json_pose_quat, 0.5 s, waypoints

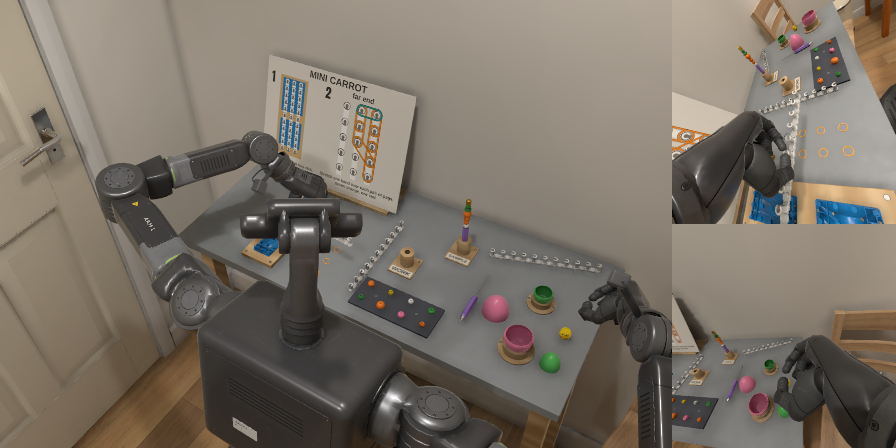R 424 -334 221, 13 69 -71, 98 -18 1, 0, tips 18 36 106, 19 58 107, 6 43 75, -10 40 66, -22 39 60. L 480 300 75, 0 0 -100, -44 90 0, 0, tips 18 -35 107, 19 -55 108, 6 -45 63, -10 -42 56, -22 -41 51. Base. Camera -407 -428 1132, 58 44 -69, 55 -83 -5
{"right": {"position": [0.424, -0.334, 0.221], "rotation": [0.243, -0.708, -0.594, -0.295], "gripper": 0.000, "thumb": [0.018, 0.036, 0.106], "index": [0.019, 0.058, 0.107], "middle": [0.006, 0.043, 0.075], "ring": [-0.010, 0.040, 0.066], "little": [-0.022, 0.039, 0.060]}, "left": {"position": [0.480, 0.300, 0.075], "rotation": [0.001, -0.225, 0.974, -0.001], "gripper": 0.000, "thumb": [0.018, -0.035, 0.107], "index": [0.019, -0.055, 0.108], "middle": [0.006, -0.045, 0.063], "ring": [-0.010, -0.042, 0.056], "little": [-0.022, -0.041, 0.051]}, "base": [0.000, 0.000, 0.000]}

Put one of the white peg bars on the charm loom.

{"right": {"position": [0.424, -0.335, 0.221], "index": [0.018, 0.058, 0.108], "middle": [0.006, 0.044, 0.074]}, "left": {"position": [0.481, 0.333, 0.074], "rotation": [0.002, 0.083, 0.997, -0.003], "thumb": [0.018, -0.044, 0.102], "index": [0.020, -0.047, 0.104], "little": [-0.021, -0.041, 0.052]}}
